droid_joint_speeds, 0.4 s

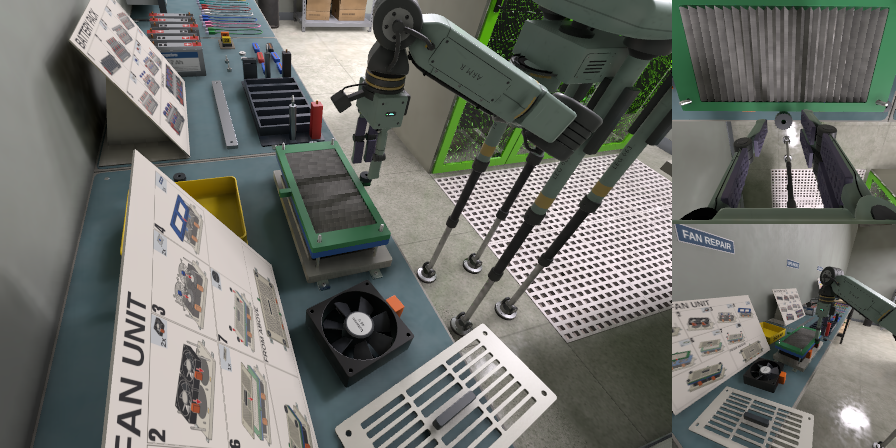R joints -60 105 69 78 78 113 -23, 743 186 131, 0 0 -100, 0 -100 0, 42. Torso joints 565. Base. Camera 1015 690 513, -29 -65 -70, -94 31 9

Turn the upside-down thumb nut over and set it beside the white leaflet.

[-0.04, 0.06, 0.10, 0.03, -0.08, -0.10, 0.01, 0.65, 0.001, 0.000, 0.000, 0.000]
